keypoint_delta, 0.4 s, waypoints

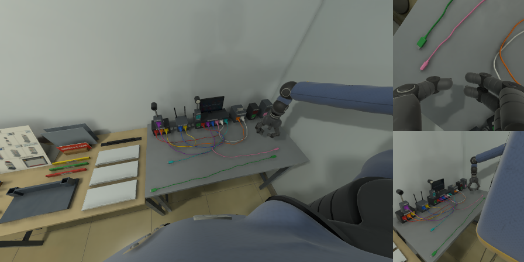R 494 752 590, 5 100 -1, -81 5 59, 22, tips 0 -23 158, 15 22 160, -15 21 160. Base. Head -12 50. Camera 1618, 0 77 64, 100 1 0

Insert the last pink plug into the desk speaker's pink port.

R569522435481502495515500513t500500500i500500500m500500500 B500500500
